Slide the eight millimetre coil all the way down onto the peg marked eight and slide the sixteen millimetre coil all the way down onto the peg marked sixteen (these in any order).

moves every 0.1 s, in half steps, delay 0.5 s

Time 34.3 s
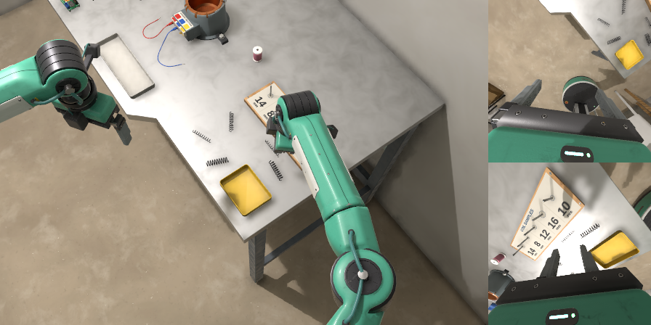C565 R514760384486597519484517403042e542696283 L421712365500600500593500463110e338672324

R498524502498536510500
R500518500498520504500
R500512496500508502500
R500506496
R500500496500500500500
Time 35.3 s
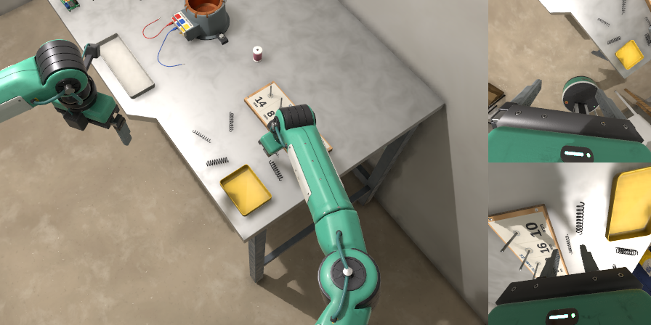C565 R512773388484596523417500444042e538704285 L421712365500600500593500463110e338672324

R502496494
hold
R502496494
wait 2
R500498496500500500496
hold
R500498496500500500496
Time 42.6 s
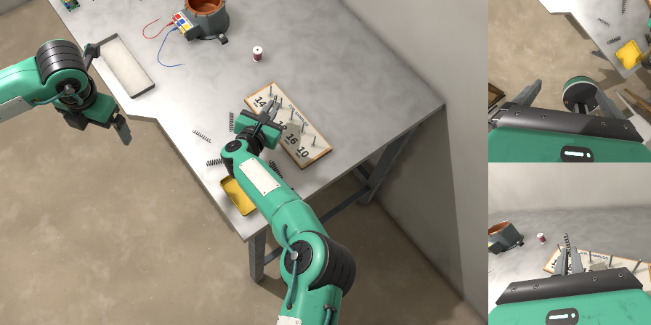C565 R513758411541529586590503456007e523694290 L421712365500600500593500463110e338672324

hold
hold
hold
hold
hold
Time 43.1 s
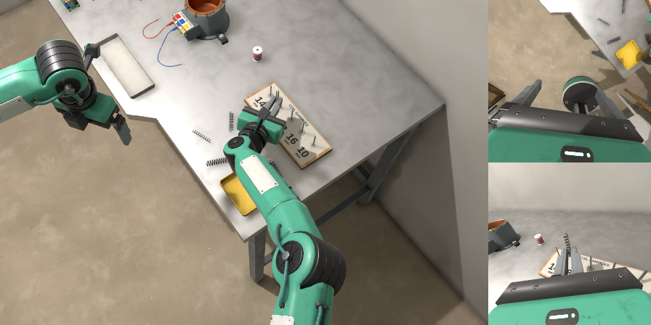C565 R515759414542528587590500457007e521698290 L421712365500600500593500463110e338672324

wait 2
R506496504502500500500
R509496510
R513500517
R515502521502500502500e488544501
R513504515e492542500
R512506507
R506506502
R500508498
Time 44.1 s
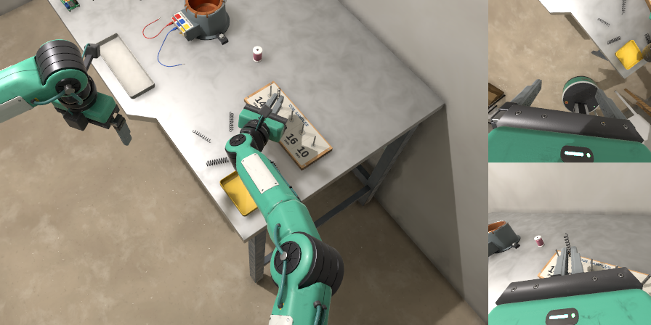C565 R516759417541527587590500457007e520699291 L421712365500600500593500463110e338672324

R500508498
R500508496
R500508496
R502508496
R502506496
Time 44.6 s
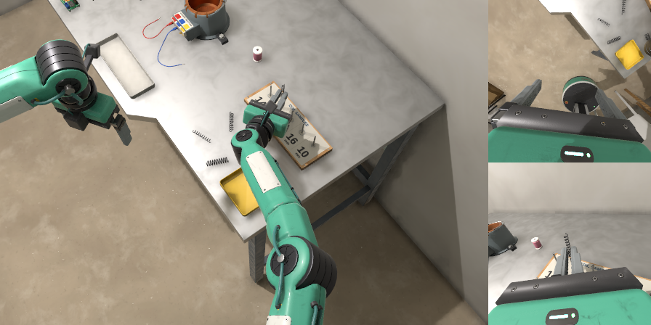C565 R518761420541527587590501457007e518706291 L421712365500600500593500463110e338672324

R502502496
hold
hold
hold
hold
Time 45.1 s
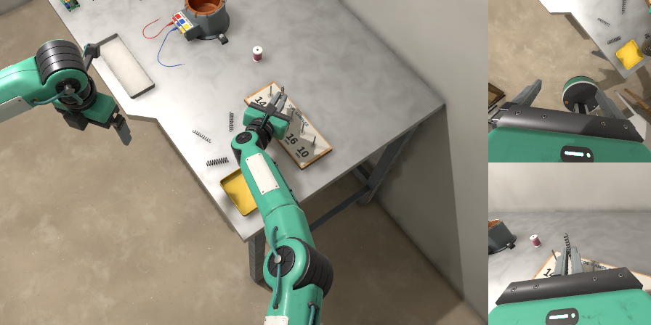C565 R518764421541527587590501457007e517709291 L421712365500600500593500463110e338672324

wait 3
R502502496
R502508496
R502516496
R502522496
R502526496
R502526496
R502522496
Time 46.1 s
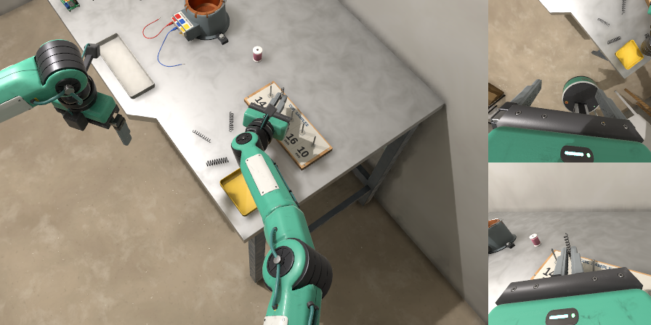C565 R518765421541527587590501457007e517710291 L421712365500600500593500463110e338672324

R502516496
R502508496
R504504496500500500517
hold
hold
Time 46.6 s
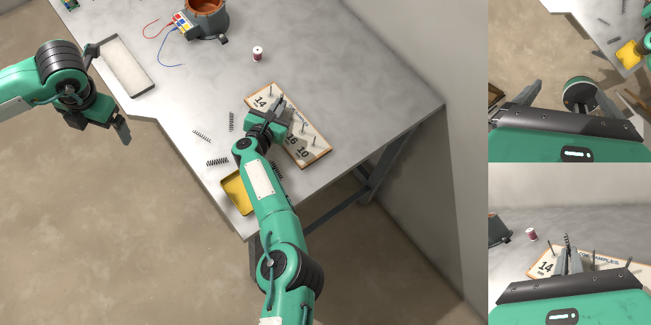C565 R518772421541527587590501457007e514716290 L421712365500600500593500463110e338672324

R498496494
hold
hold
hold
hold
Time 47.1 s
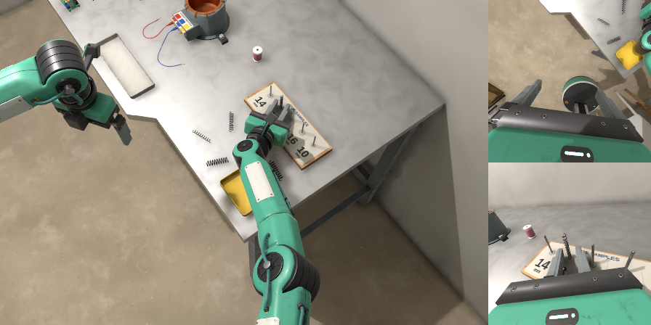C565 R519774421541527587590501457024e513719290 L421712365500600500593500463110e338672324

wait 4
R496492490 L510502500500492502461
R495484484 L524506503500482502460
R499468472496500502500 L542514506500468504460
R504454458492500504500 L554522511502458506460
R515438443490500504500e571408489 L561526513502450506474
R523434431488500505500e573396478 L563530515502448506500
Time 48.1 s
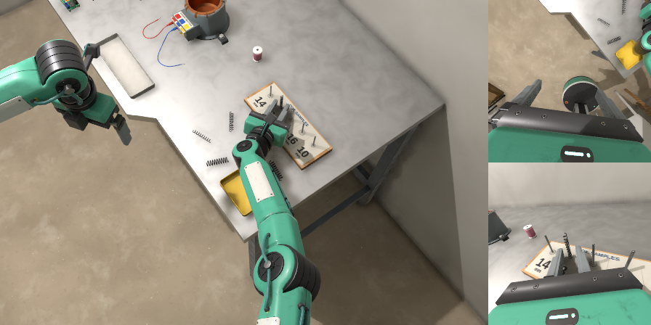C565 R519774421541527587590501457024e513718290 L421712365500600500593500463110e338672324

R530434421488500505500 L563534515502448506500
R536442416488500505500 L563536513504446506500e577500520
R538448410488500505500 L561540513504446506500
R541452408490500505500e583448444 L559542513506448508500
R541456406490502504500e585466436 L559546513506448508500
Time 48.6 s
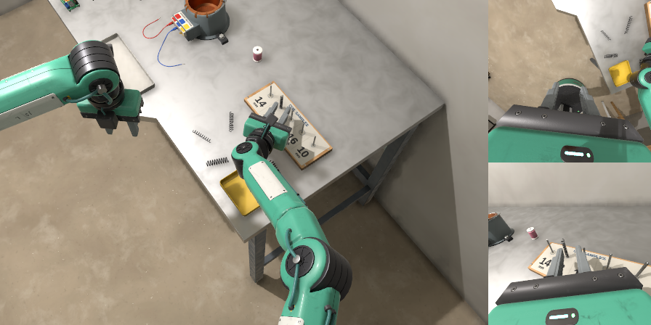C565 R519765412540532586590500457024e527701289 L432717368496600500600504495043e350671329

R543458406492500504500e575462434 L557546513506446506500
R541460404492500504500 L551548513508446506500
R541460404492500504500e572474423 L548550510508448508500
R541462404490500505500e574488418 L546554510508448508500
R543466402490502505500e564482415 L544556510508448506500
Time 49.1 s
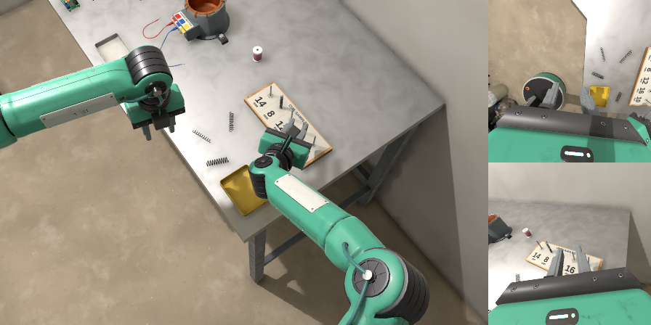C565 R529749386538544581590500457024e554676272 L451730373489599498586511549043e374673335

R541466402492502504500e560494413 L538556508510448506500
R539466402492500504500e563506403 L532558508510448508500
R541466402490500504500e553502402 L528558507512448509500
R541468402490500504500e549504396 L526560505512450509500
R541470402490500504500e545518394 L518560503512452507500
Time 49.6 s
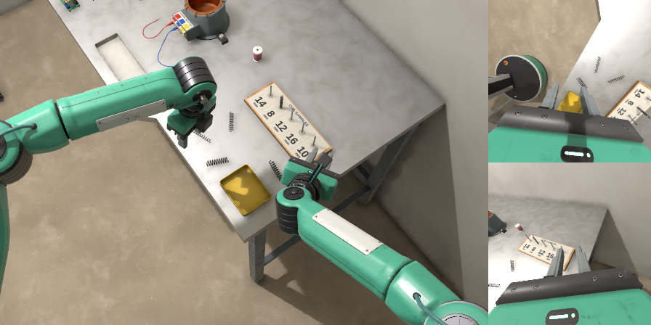C565 R539740363537551578590500457024e571669255 L464743377483598496554512583043e390678336

R541470402488502505500 L514558503510456506500
R539472404486502507500 L506546502508466504500
R534474412484500507500 L502536498506480502500
R525480431486500505500 L500522500504492502500
R514488455490500504500 L498512498
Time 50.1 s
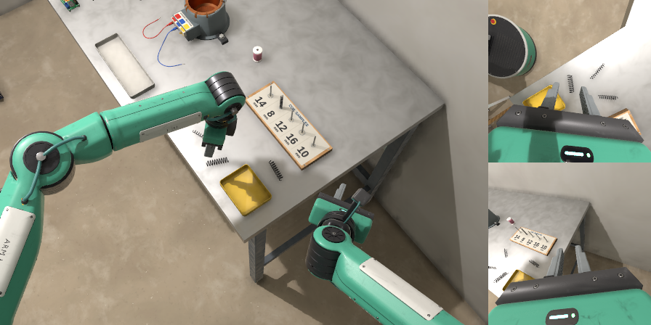C565 R550731336535558574590500457024e587668227 L473759379477597495507507600043e407688334

R507496478494500502500 L498504500
hold
hold
hold
hold
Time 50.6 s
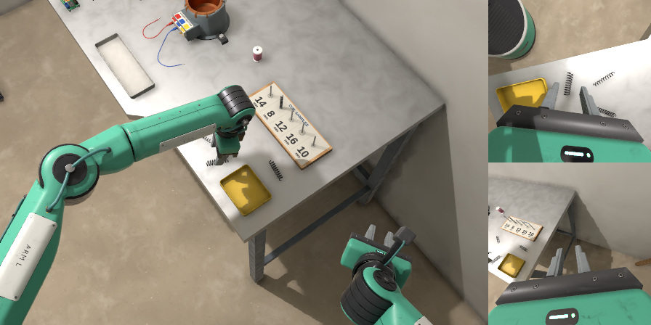C565 R560724312531568566590500457024e594672200 L476771380474596495480500598043e414696333

hold
hold
hold
hold
R496496502 L494496498
R496496504 L492496498
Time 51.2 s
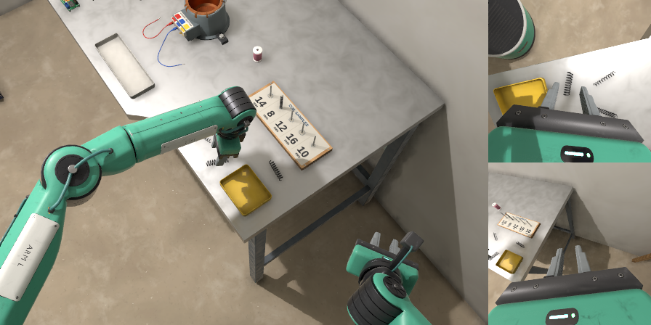C565 R561724310530570564590500457024e594673197 L476772380474596495480500598043e414696333

R496498502e498490508
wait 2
L494504496500498498496
L490512494
L484524493500500498496
L482530493500500498500
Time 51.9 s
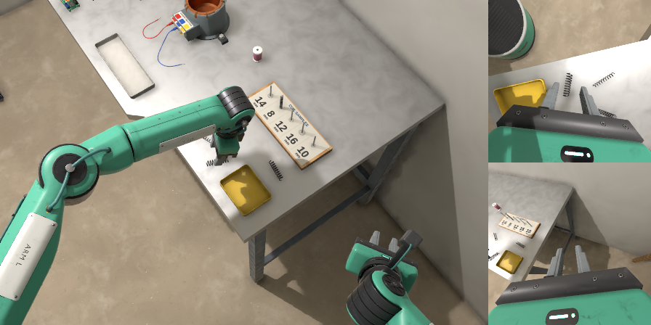C565 R561724310530570564590500457024e594672198 L475772380474596495480500598043e413696333

L486530495500500498496
L492526496
L496518496
L496510498
hold
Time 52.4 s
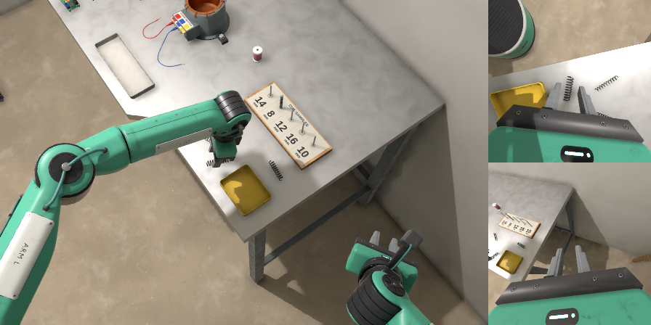C565 R561724310530570564590500457024e594672198 L474776379475597495480500598035e411696334

hold
L498498500500500500496
hold
L498498498500500500496
hold
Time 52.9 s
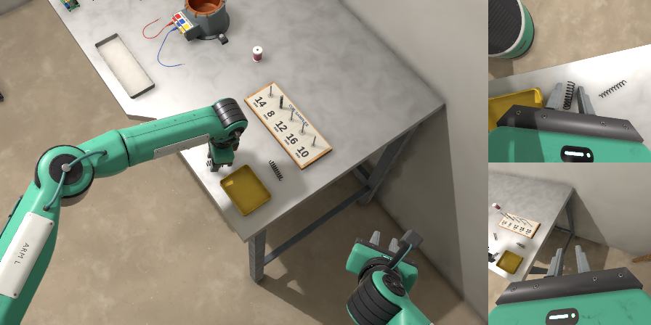C565 R561724310530570564590500457024e594672197 L472782378476597495480500598031e409700334

L496498498500500500496
hold
L498498500500500498496
hold
L498498498500500500496
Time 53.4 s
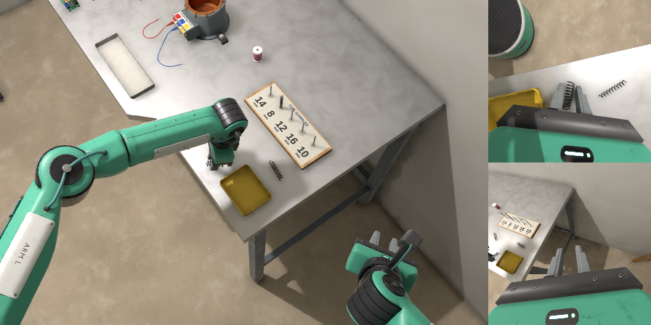C565 R561724310530570564590500457024e594672198 L472782379476597495480500598022e409700334

hold
hold
hold
L496492498
L498482498502500498500
